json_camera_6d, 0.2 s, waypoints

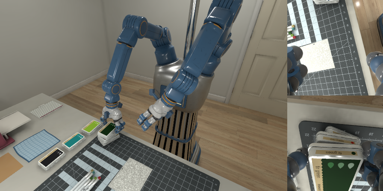R -167 161 839, -7 92 38, 88 24 -42, 62, tips 0 -42 115, 16 42 117, -16 42 117. L 34 102 656, -47 68 56, 66 -16 74, 84, tips 0 54 116, 15 -52 118, -15 -52 118. Camera 638, 0 -85 -53
{"right": {"position": [-0.167, 0.161, 0.839], "rotation": [0.475, -0.308, 0.824, 0.877, 0.239, -0.416], "gripper": 0.062, "thumb": [0.000, -0.042, 0.115], "index": [0.016, 0.042, 0.117], "middle": [-0.016, 0.042, 0.117]}, "left": {"position": [0.034, 0.102, 0.656], "rotation": [-0.593, -0.714, 0.372, 0.656, -0.160, 0.738], "gripper": 0.084, "thumb": [0.000, 0.054, 0.116], "index": [0.015, -0.052, 0.118], "middle": [-0.015, -0.052, 0.118]}}

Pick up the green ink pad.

{"right": {"position": [-0.167, 0.148, 0.832], "rotation": [0.468, -0.311, 0.827, 0.881, 0.235, -0.410], "gripper": 0.047, "thumb": [0.000, -0.025, 0.111], "index": [0.015, 0.026, 0.114], "middle": [-0.015, 0.026, 0.114]}, "left": {"position": [0.034, 0.102, 0.656], "rotation": [-0.593, -0.714, 0.372, 0.656, -0.160, 0.738], "gripper": 0.084, "thumb": [0.000, 0.054, 0.116], "index": [0.015, -0.053, 0.118], "middle": [-0.015, -0.053, 0.118]}}
